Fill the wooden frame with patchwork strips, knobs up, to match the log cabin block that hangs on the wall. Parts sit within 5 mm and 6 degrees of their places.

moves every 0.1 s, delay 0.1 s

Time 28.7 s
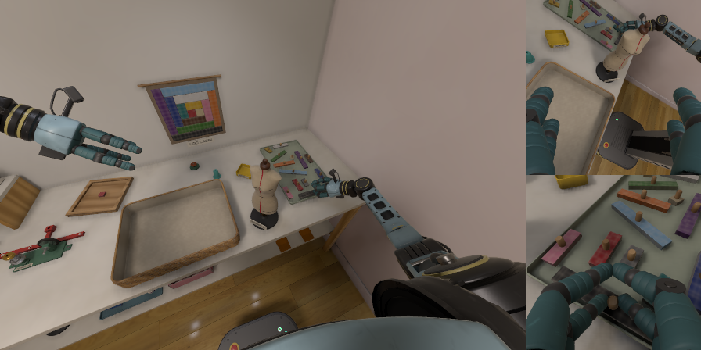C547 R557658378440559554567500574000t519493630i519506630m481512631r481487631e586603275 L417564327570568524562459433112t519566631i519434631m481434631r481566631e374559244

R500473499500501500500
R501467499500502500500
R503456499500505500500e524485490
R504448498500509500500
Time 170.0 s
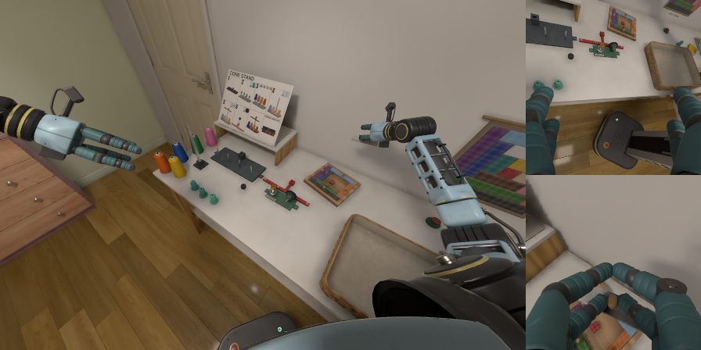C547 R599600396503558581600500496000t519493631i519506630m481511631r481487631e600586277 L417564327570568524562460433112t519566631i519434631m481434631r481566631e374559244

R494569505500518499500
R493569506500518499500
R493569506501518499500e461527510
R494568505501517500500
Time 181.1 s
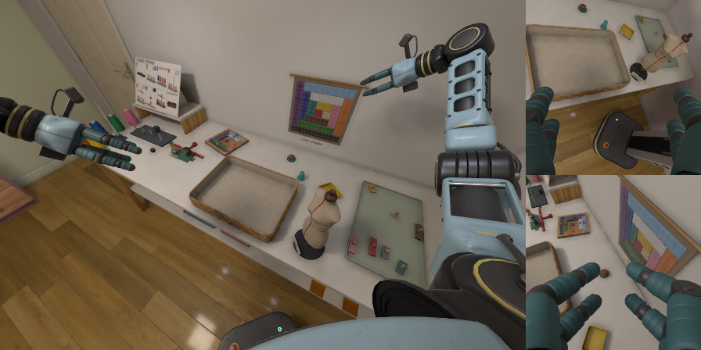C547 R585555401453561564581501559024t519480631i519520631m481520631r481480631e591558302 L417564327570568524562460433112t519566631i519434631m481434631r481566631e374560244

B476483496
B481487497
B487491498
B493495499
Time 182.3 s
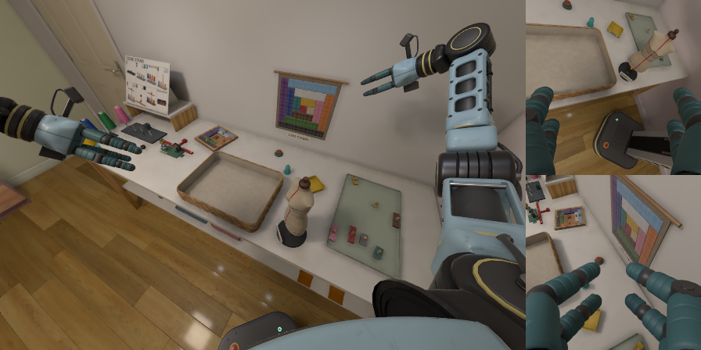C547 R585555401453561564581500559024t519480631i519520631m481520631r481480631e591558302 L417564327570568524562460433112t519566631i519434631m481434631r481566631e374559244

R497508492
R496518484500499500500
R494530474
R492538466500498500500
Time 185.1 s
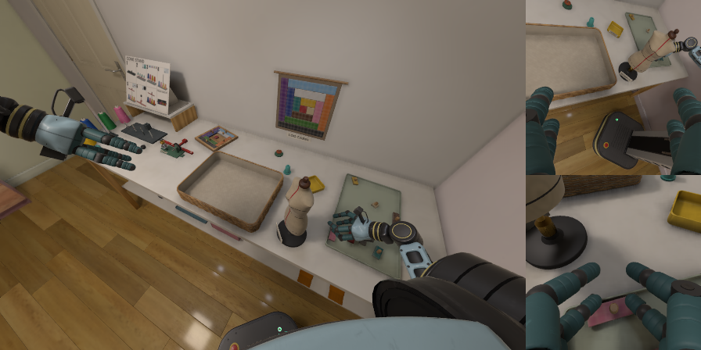C547 R565657328444564552568500573024t519480631i519520631m481520631r481480631e580608226 L417564327570568524562459433112t519566631i519434631m481434631r481566631e375560245

hold
hold
hold
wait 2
R501499500
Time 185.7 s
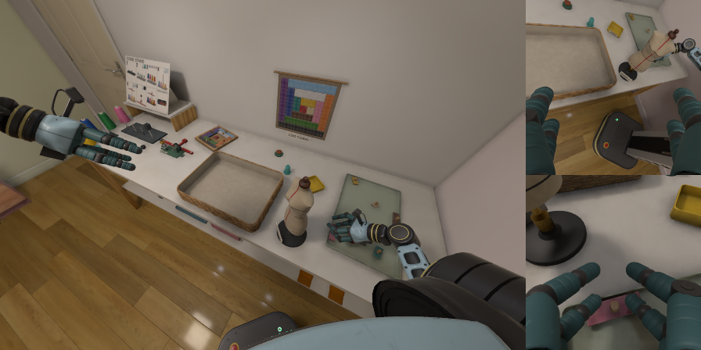C547 R565658328444564552568500573024t519480631i519520631m481520631r481480631e580608226 L417564327570568524562459433112t519566631i519434631m481434631r481566631e375560245

hold
hold
R501500500
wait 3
R501501498
R501503497
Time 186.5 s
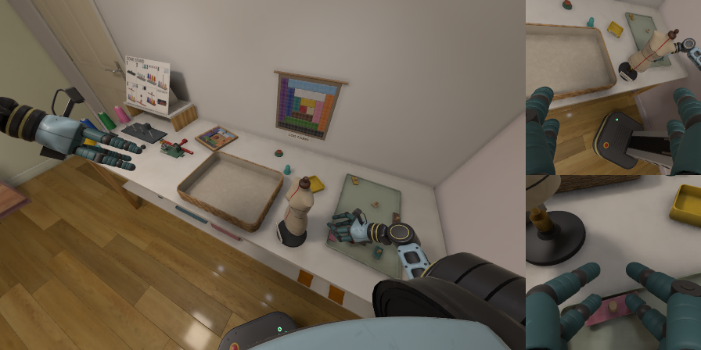C547 R566658329444564552568500573024t519480631i519520631m481520631r481480631e580608227 L417564327570568524562459433112t519566631i519434631m481434631r481566631e375560245

R501504497
R501504498
R501505498
R500506499
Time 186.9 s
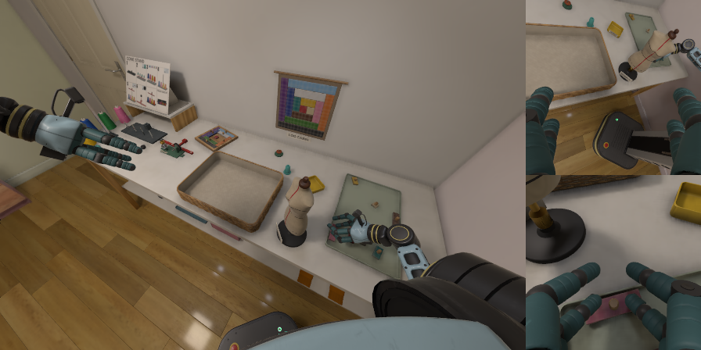C547 R566659328444564552568500573024t519480631i519520631m481520631r481480631e580608227 L417564327570568524562459433112t519566631i519434631m481434631r481566631e375560245

R500504499
hold
hold
hold
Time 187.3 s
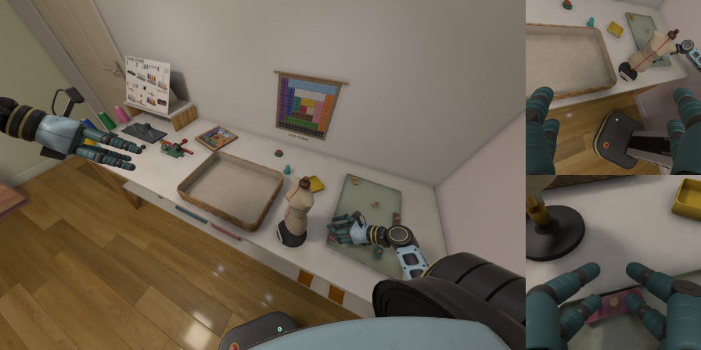C547 R566661328444564552568500573024t519480631i519520631m481520631r481480631e579609227 L417564327570568524562459433112t519566631i519434631m481434631r481566631e375560245

R500501499t500505500i500495500m500495500r500504500
R500503499
R500504499t500505500m500495500
R500504499t500505500i500495500m500495500r500504500
R500503499t500505500i500495500m500495500r500504500
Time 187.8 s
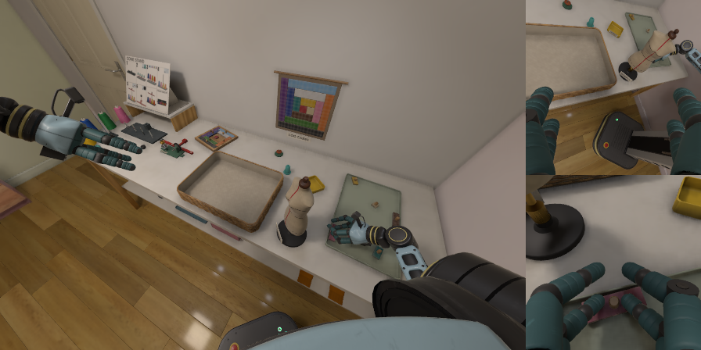C547 R566662328444564552568500573013t519486631i519515631m481515631r481484631e579609227 L417564327570568524562459433112t519566631i519434631m481434631r481566631e375560245

R500502499t500505500i500495500m500495500r500504500
Rt500505500i500495500m500495500r500504500
Rt500505500i500495500m500500499r500499500
Rt500505500i500495500m500500499r500499500
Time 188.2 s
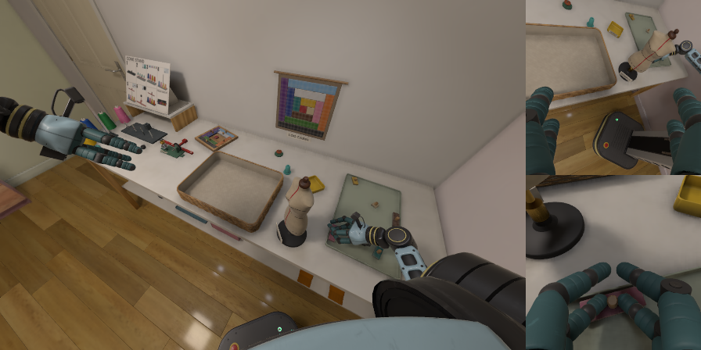C547 R566662328444564552568500573003t519491631i519510631m481512632r481486631e579609227 L417564327570568524562459433112t519566631i519434631m481434631r481566631e375560245

Rt500504500i500495500
Rt500502499i500497499m500495499r500504499
Rt500505497i500493496m500490497r500510497
R501497499t500502498i500496497m500494498r500506498
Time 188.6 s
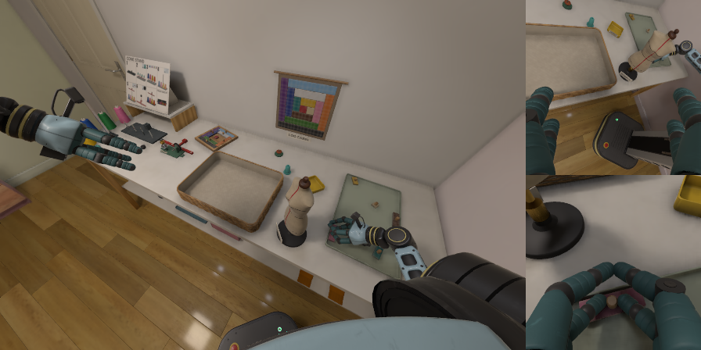C547 R566663328444564552568500573000t519494631i519507631m481511631r481486631e579609227 L417564327570568524562459433112t519566631i519434631m481434631r481566631e375560245

R501494499
R500489499
R500485499
R500482499i500497499
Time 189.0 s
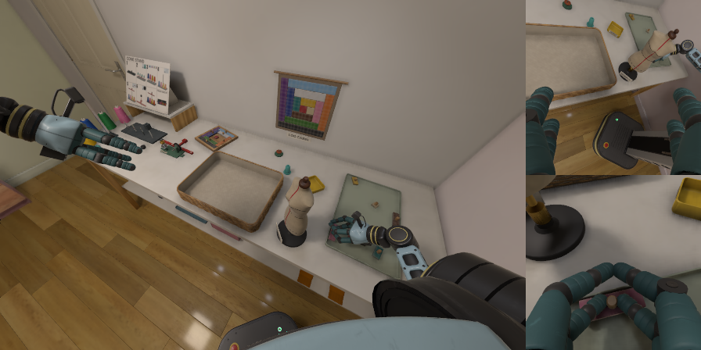C547 R566660328444564552568500573000t519494631i519507630m481511631r481486631e579609227 L417564327570568524562459433112t519566631i519434631m481434631r481566631e374560244

R501479499
R501474499500501500500
R502468499500502500500
R505459499500505500500
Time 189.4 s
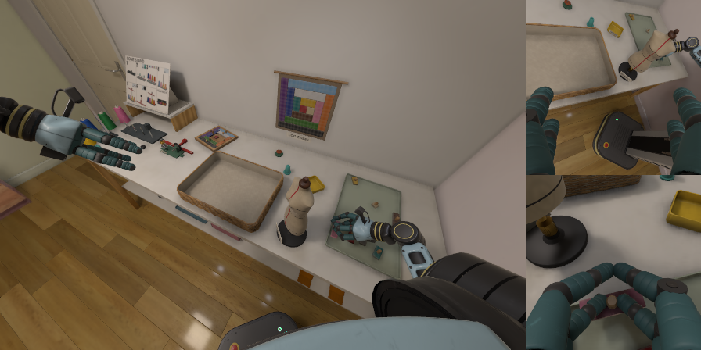C547 R566651328445565553569500572000t519494631i519507630m481511631r481486631e581607224 L417564327570568524562459433112t519566631i519434631m481434631r481566631e374560245

R509451498501508501500
R515445497501511501500
R520442495501512501500
R525443494500514500500
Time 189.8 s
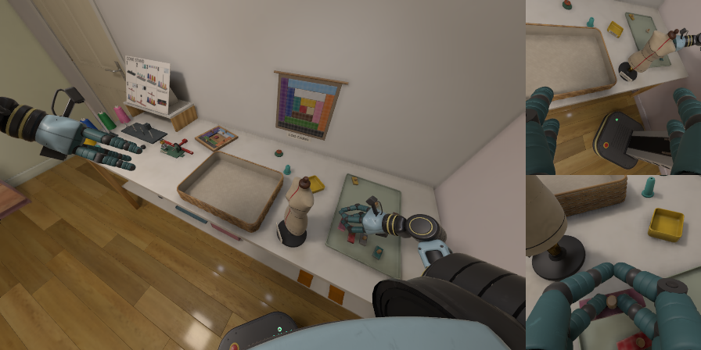C547 R571634327451564559577500564000t519494631i519507630m481511631r481486631e583603220 L417564327570568524562459433112t519566631i519434631m481434631r481566631e375560245

R529444493500515500500
R533446492500515500500
R536448491501515501500
R538450490501515501500
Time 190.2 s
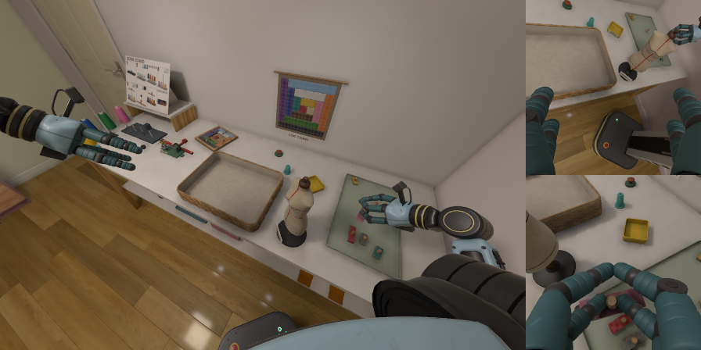C547 R581615325462565566587500550000t519494631i519507630m481511631r481486631e585600217 L417564327570568524562459433112t519566631i519434631m481434631r481566631e375560245

R539451489501516501500
R539450488500515500500
R538450487500515500500
R535451486500514500500
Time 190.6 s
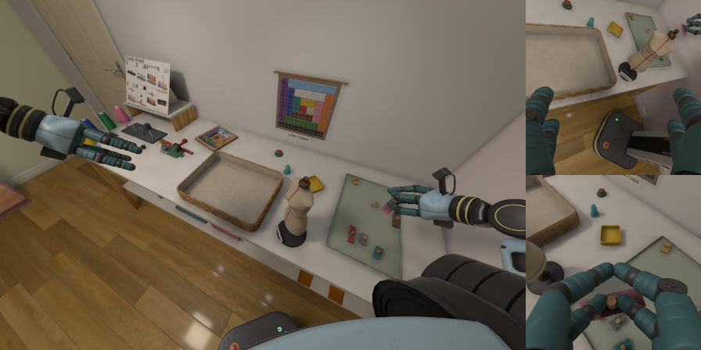C547 R593601322472564571593500536000t519494631i519507630m481511631r481486631e587598216 L417564327570568524562459433112t519566631i519434631m481434631r481566631e374560245

R531453485501513500500
R525456485501511500500
R519462487501508500500
R511474491500505500500
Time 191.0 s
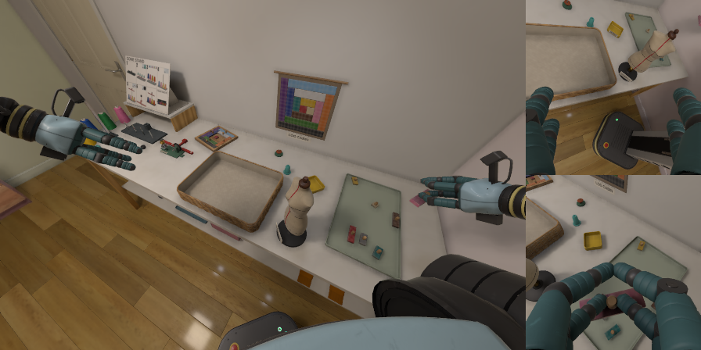C547 R604584317484564575598500521000t519494631i519507630m481511631r481486631e592594217 L417564327570568524562459433112t519566631i519434631m481434631r481566631e374560245

hold
R502495498
hold
hold
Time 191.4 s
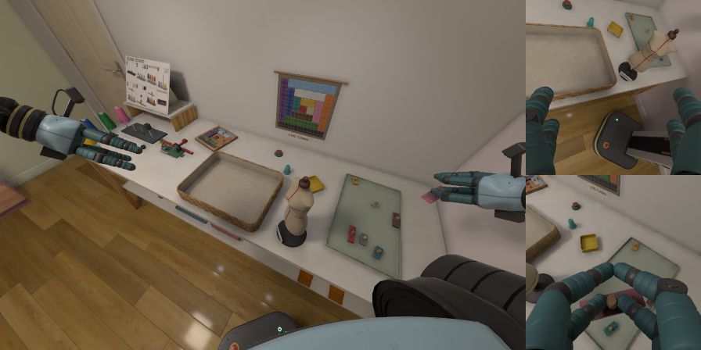C547 R605580316485565575598500519000t519494631i519507630m481511631r481486631e594592218 L417564327570568524562459433112t519566631i519434631m481434631r481566631e374560245

hold
B501501500
B505504500
B511508501
B516512502
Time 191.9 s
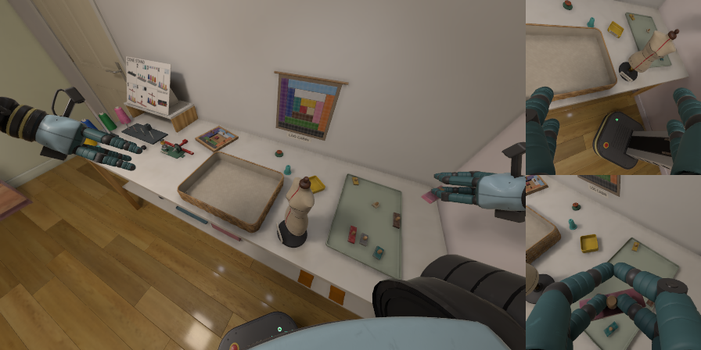C547 R605581316485564575598500519000t519494631i519507630m481511631r481486631e593593219 L417564327569568524562460433112t519566631i519434631m481434631r481566631e373560246

B522517502
B527521503
B532524503
B536527503
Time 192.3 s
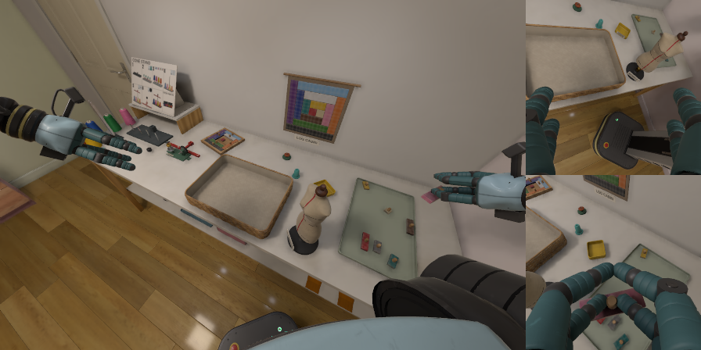C547 R605580316485564575598500519000t519494631i519507630m481511631r481486631e593593218 L417564327570568524562460433112t519566631i519434631m481434631r481566631e374560245

B540531504
B543534505
R498499499 B547536505
B550538505
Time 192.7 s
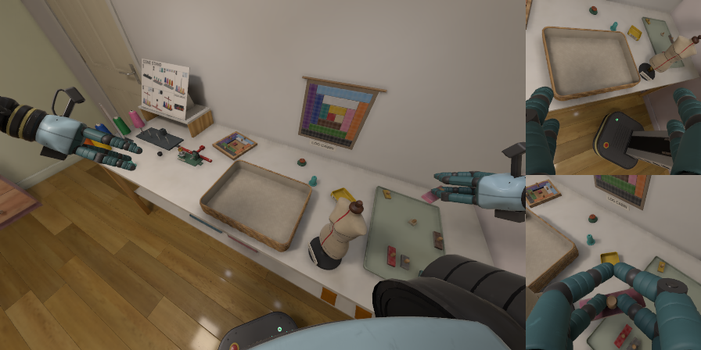C547 R605580316485564575598500519000t519494631i519507630m481511631r481486631e593593218 L417564327570568524562460433112t519566631i519434631m481434631r481566631e374560245

B552541505
B554542505
B556543505
B556543505
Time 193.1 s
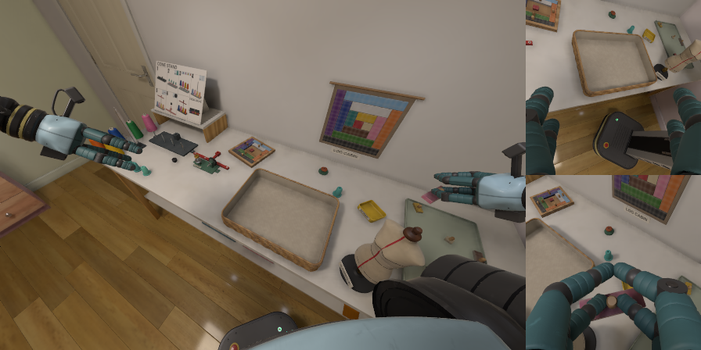C547 R605580316485564575598500519000t519494631i519507630m481511631r481486631e594593218 L417564327570568524562460433112t519566631i519434631m481434631r481566631e374560245

B556543506
B556543506
B556543505
B554542505
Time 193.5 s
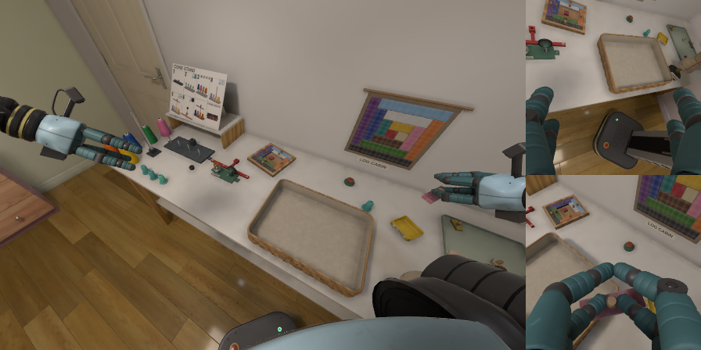C547 R605580316485564575598500519000t519494631i519507630m481511631r481486631e594593218 L417564327570568524562460433112t519566631i519434631m481434631r481566631e374560245

B552540505
B549538505
B546536505
B543534504
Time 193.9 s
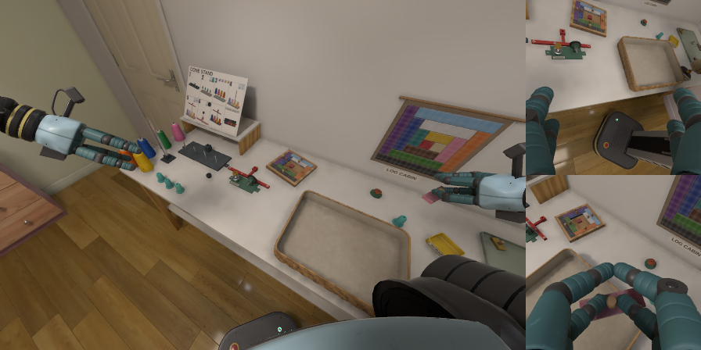C547 R605580315485565575598500519000t519494631i519507630m481511631r481486631e594593217 L417565327570568524562459433112t519566631i519434631m481434631r481566631e375559244

B540530504
B535527503
B531524503
B526520503
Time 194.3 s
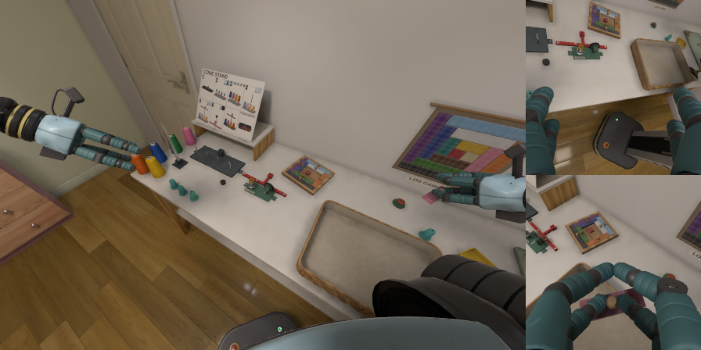C547 R605580315485565575598500519000t519494631i519507630m481511631r481486631e596593216 L417565327570568524562459433112t519566631i519434631m481434631r481566631e377559243

B521516502
B515512501
B510507501
B504503501
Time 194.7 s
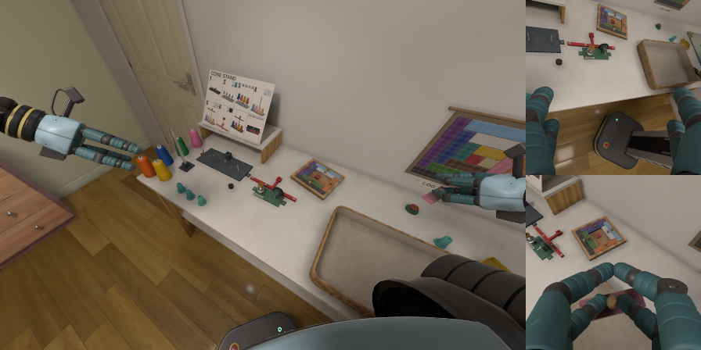C547 R605580315485565575598500519000t519494631i519507630m481511631r481486631e594593217 L417565327570568524562459433112t519566631i519434631m481434631r481566631e375559244

hold
hold
hold
hold
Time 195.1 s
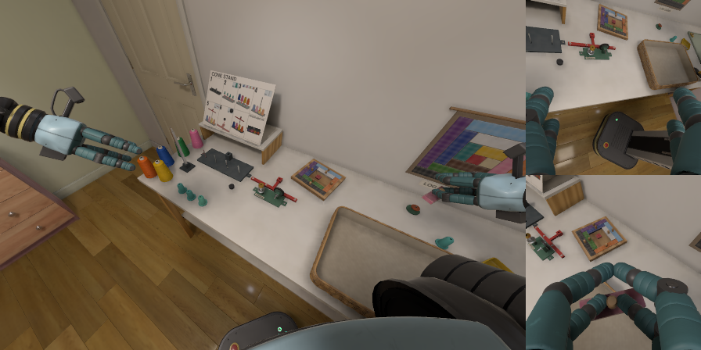C547 R605580316485564575598500519000t519494631i519507630m481511631r481486631e593593218 L417564327570568524562460433112t519566631i519434631m481434631r481566631e374560245

hold
hold
hold
hold
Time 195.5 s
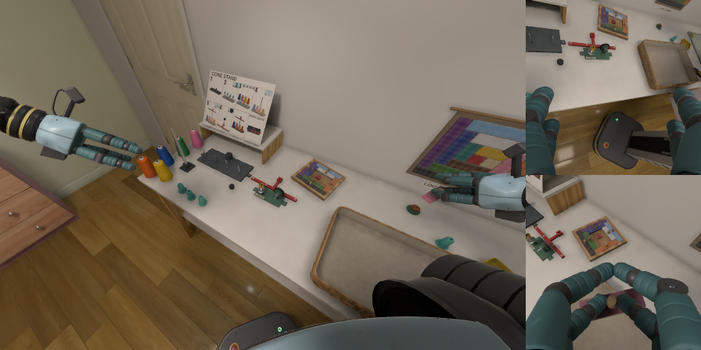C547 R605580316485565575598500519000t519494631i519507630m481511631r481486631e594593218 L417564327570568524562459433112t519566631i519434631m481434631r481566631e375560245

hold
hold
R496506508500499500500
R492514518500498500500
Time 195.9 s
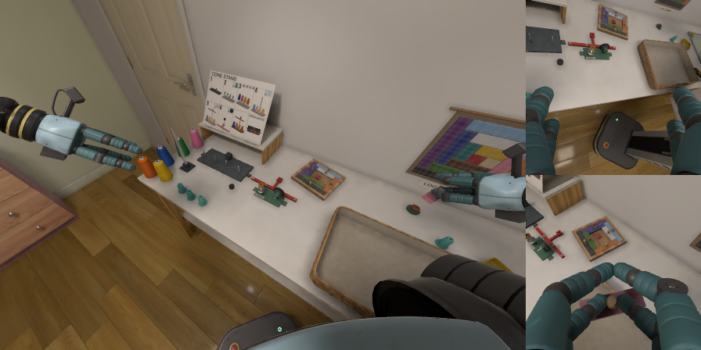C547 R605581316485565575598500520000t519494631i519507630m481511631r481486631e594593218 L417564327570568524562459433112t519566631i519434631m481434631r481566631e374560245

R488523530500497500500
R485529538500496500500
R483533545500495500500
R481536549500495500500
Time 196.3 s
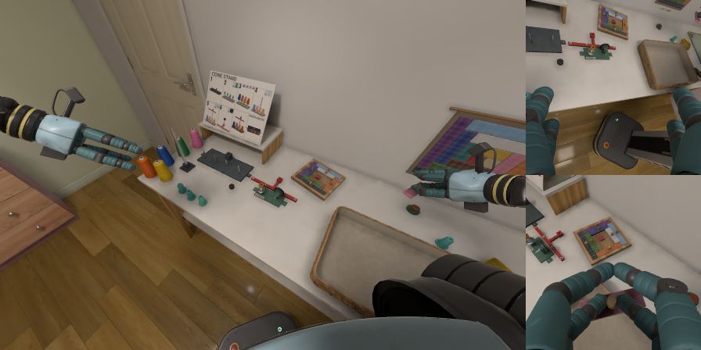C547 R600590329481565574597500524000t519494631i519507630m481511631r481486631e596593224 L417564327570568524562460433112t519566631i519434631m481434631r481566631e374560245

R480537551501494500500
R479537552501494499500
R479537553501494499500e514496538
R480537553501494499500
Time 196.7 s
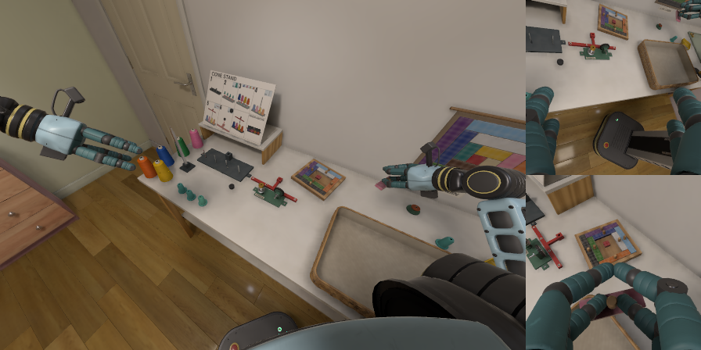C547 R594603347476565573595500531000t519494631i519507630m481511631r481486631e601593235 L417564327570568524562460433112t519566631i519434631m481434631r481566631e374559245

R480538553500494500500
R481538553500493500500
R481539553500493500500
R482539552501493499500
